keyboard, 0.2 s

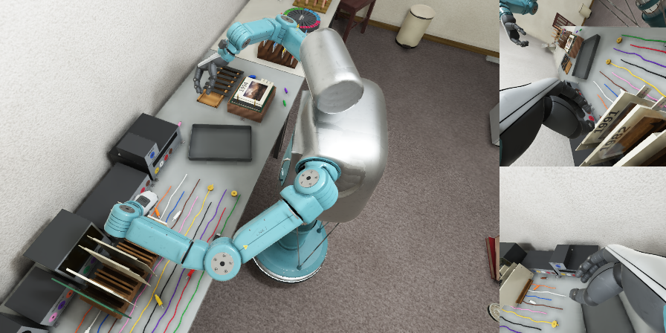R -127 736 817, -14 68 -71, -83 31 46, 22, tips 15 28 125, 24 65 125, 6 66 125. L -300 910 419, -31 94 13, -39 0 -92, 15, tips 15 -32 124, 24 -62 125, 6 -61 125. Base. Camera 1110, 4 83 55, 100 -5 0

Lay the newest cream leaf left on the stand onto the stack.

L> d2 f11 s1 x1
